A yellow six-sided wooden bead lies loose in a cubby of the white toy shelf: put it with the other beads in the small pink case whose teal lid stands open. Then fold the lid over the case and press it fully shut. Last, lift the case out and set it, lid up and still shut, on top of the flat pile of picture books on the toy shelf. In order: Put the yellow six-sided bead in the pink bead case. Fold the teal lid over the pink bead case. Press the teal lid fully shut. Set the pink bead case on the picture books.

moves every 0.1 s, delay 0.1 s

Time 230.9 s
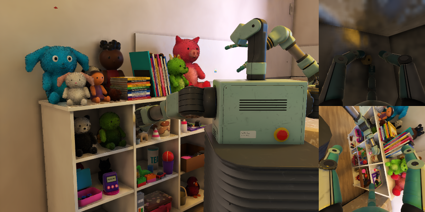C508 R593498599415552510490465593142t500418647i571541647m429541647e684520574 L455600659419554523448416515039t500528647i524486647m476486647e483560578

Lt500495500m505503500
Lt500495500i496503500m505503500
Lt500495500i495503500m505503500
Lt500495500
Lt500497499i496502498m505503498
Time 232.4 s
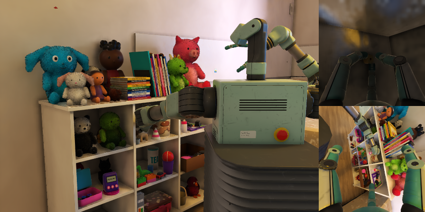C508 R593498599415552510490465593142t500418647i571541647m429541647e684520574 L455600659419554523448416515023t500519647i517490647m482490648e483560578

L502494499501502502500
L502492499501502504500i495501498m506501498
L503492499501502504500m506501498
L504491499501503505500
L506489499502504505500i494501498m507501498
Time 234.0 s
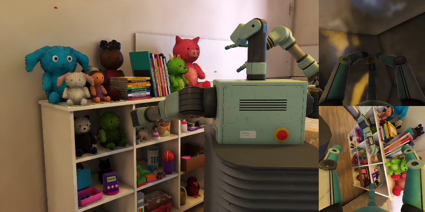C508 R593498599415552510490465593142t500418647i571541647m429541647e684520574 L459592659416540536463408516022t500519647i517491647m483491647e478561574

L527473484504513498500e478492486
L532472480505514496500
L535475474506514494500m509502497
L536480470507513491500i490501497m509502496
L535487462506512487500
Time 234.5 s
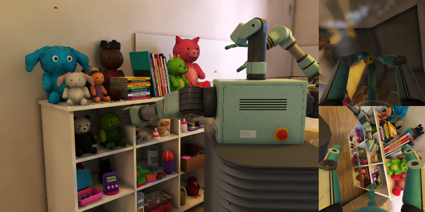C508 R593498599415552510490465593142t500418647i571541647m429541647e684520574 L473582651428542555460410517022t500519647i517491647m483491647e468558566

L532493455505511483500m510501496
L526499449503508480500
L519503447502505478500i489501496
L511507448502499478500
L505511449502495477500
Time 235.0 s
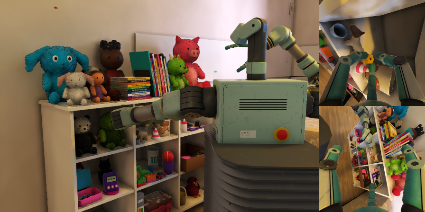C508 R593498599415552510490465593142t500418647i571541647m429541647e684520574 L484582630449555565438423517022t500519647i517490647m483491647e456558553

L500514451502491478500m510501496
L497516453502488479500i488502495
L493518457502486481500
L490519461503485482500
L486520465504484484500
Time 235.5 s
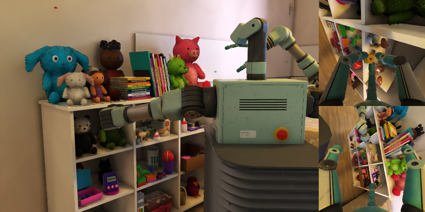C508 R593498599415552510490465593142t500418647i571541647m429541647e684520574 L483590611457567560417445501022t500519647i517491647m483491647e448555540

L484520467505483484500i488501495
L482521469505482485500m511501495
L481522471505482485500
L479523472505482486500i488501495
L477524473506482487500
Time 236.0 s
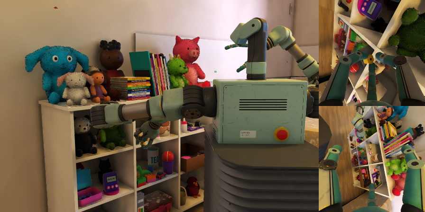C508 R593498599415552510490465593142t500418647i571541647m429541647e684520574 L475600597458572555409466475022t500519647i517491646m483491646e442550527

L475525474507482487500i487501496m512501496
L473526475507482487500
L471527477508482488500
L470528478508482488500
L468530478509482488500i487501495m513502495
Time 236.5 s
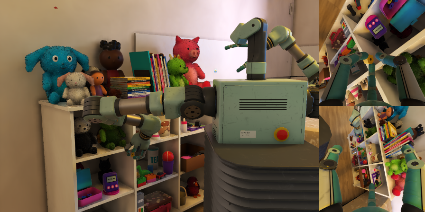C508 R593498599415552510490465593142t500418647i571541647m429541647e684520574 L463612587457574551416487448022t500519647i516491647m483490647e438541516

L464532479509482488500
L460534480510482488500
L457536482510483488500m514502495
L453538484510484488500i487502494
L450538487510485488500m514503495
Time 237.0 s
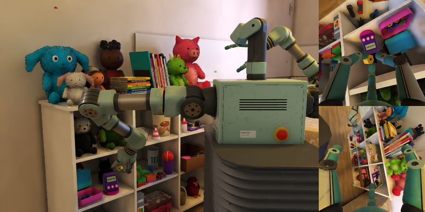C508 R593498599415552510490465593142t500418647i571541647m429541647e684520574 L446628579457575551432511427022t500519647i516491647m483490647e438535510

L449537490510486488500
L451534493509488489500m515503494
L459528495507491491500
L469520496505494494500
L483510497503496497500
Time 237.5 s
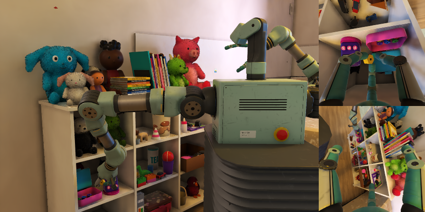C508 R593498599415552510490465593142t500418647i571541647m429541647e684520574 L426642576460574553448529420022t500519647i517491647m483491647e438538510

hold
L499499499
L500498500500500500500m515503494
hold
Lm516503493
hold
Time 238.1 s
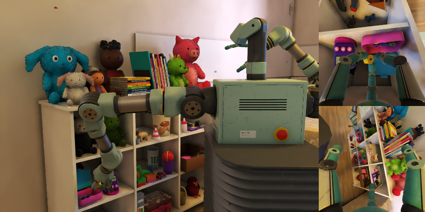C508 R593498599415552510490465593142t500418647i571541647m429541647e684520574 L424644576460574553450531419022t500519647i517491647m483491647e438539511

L499499501
L494501507499503500500i486502494
L487505515498507501500
L480507523496510501500i485502494
L477510526495511501500
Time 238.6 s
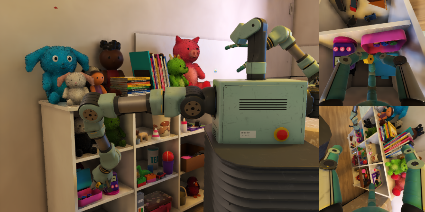C508 R593498599415552510490465593142t500418647i571541647m429541647e684520574 L421645579462575554446529421022t500519647i517491647m484491647e438541512

L479510525495510501500
L482511520496509501500i485501493
L487512515497506501500m516502493
L491512510498504501500
L494513507499503500500
